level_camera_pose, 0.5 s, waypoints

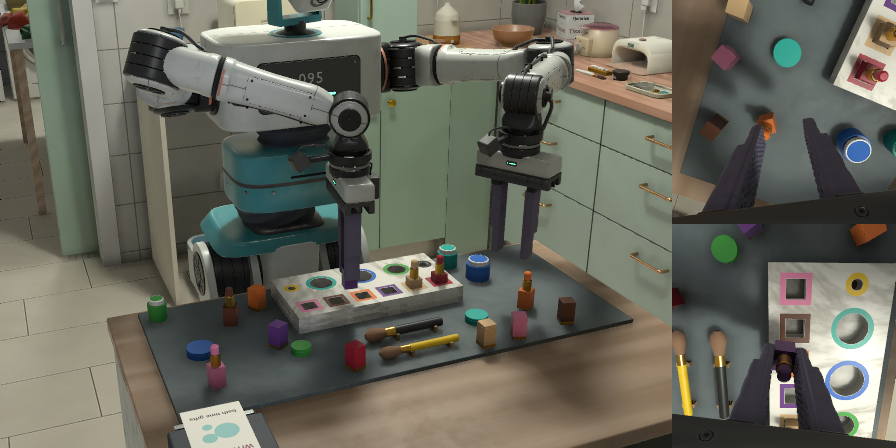R 16 599 1274, 0 100 0, -24 0 97, 21. L 286 579 1312, 0 100 0, -79 0 61, 41. Base. Camera 698, 0 38 93, 100 1 0
R504650568500600500476500597021 L572645578500600500421500561041 B500500500

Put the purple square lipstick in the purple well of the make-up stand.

R520654578500600500463500593011 L579650577500600499416500554041
